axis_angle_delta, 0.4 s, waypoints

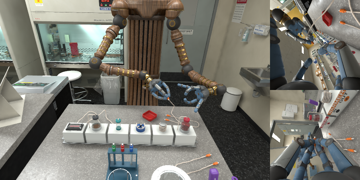R 613 154 209, 75 60 -28, -57 37 -74, 6, tips 0 -13 179, 13 0 179, 1 13 180, -13 0 179. L 619 283 212, 18 -97 -16, -22 12 -97, 35, tips 0 27 163, 146 0 158, 0 -27 163, -146 0 158. Base. Camera 1657 -64 812, -88 -2 -47, -3 100 2

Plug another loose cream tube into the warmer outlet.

right position: 2.9 -3.2 -5.2; rotation: -0.96 -0.28 -0.10 27.6; gripper: 0.0; thumb: 0.0 1.3 -0.7; index: -1.8 0.0 -1.1; middle: -0.1 -2.0 -1.2; ring: 1.9 0.0 -1.2
left position: 1.3 5.2 -2.3; rotation: 0.97 0.07 0.22 28.3; gripper: 3.5; thumb: 0.0 0.0 0.0; index: 0.0 0.0 0.0; middle: 0.0 0.0 -0.1; ring: 0.1 0.0 0.1
base: 0.0 0.0 0.0
